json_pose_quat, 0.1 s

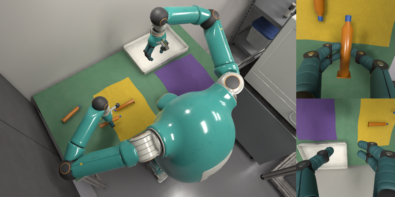R 366 -64 338, 0 0 -100, 0 100 0, 49, tips 0 -34 145, 12 33 147, -12 33 147. L 297 278 66, -1 -6 -100, -100 2 0, 18, tips 0 18 146, 12 -17 147, -12 -18 147. Base. Camera -161 372 1201, 36 -27 -89, -57 -82 2
{"right": {"position": [0.366, -0.064, 0.338], "rotation": [0.000, 0.000, -1.000, 0.001], "gripper": 0.049, "thumb": [0.000, -0.034, 0.145], "index": [0.012, 0.033, 0.147], "middle": [-0.012, 0.033, 0.147]}, "left": {"position": [0.297, 0.278, 0.066], "rotation": [0.024, 0.699, -0.715, 0.020], "gripper": 0.018, "thumb": [0.000, 0.018, 0.146], "index": [0.012, -0.017, 0.147], "middle": [-0.012, -0.018, 0.147]}, "base": [0.000, 0.000, 0.000]}

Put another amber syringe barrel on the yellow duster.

{"right": {"rotation": [0.001, 0.000, -1.000, 0.001], "gripper": 0.050, "thumb": [0.000, -0.034, 0.146]}, "left": {"position": [0.332, 0.238, 0.065], "rotation": [0.033, 0.700, -0.713, 0.033], "gripper": 0.003, "thumb": [0.000, 0.007, 0.141], "index": [0.012, -0.008, 0.144], "middle": [-0.012, -0.009, 0.144]}}
